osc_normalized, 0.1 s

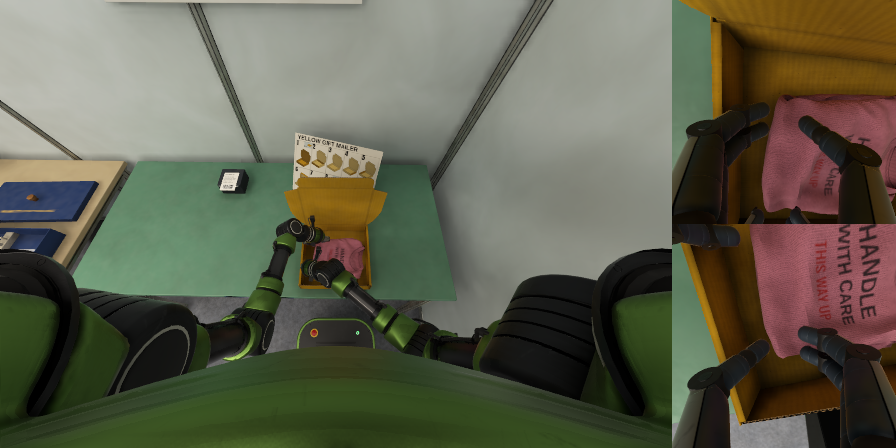R 377 84 66, 30 -1 -95, -16 -99 -4, 30, tips 0 -24 146, 12 22 147, -12 24 147. L 504 85 66, 24 -4 -97, -1 -100 4, 29, tips 0 24 145, 12 -23 147, -12 -23 147. Base. Head 0 62. Camera 97 0 993, 47 0 -88, 0 -100 0

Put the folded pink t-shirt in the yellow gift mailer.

[-0.004, 0.003, 0.046, 0.000, 0.000, 0.000, 0.52, 0.000, -0.007, 0.000, 0.000, 0.000, 0.000, 0.000, 0.000, 0.000, -0.005, 0.003, 0.047, 0.000, 0.000, 0.000, 0.51, 0.000, 0.006, 0.000, 0.000, 0.000, 0.000, 0.000, 0.000, 0.000, 0.000, 0.000, 0.000, 0.000, 0.000]
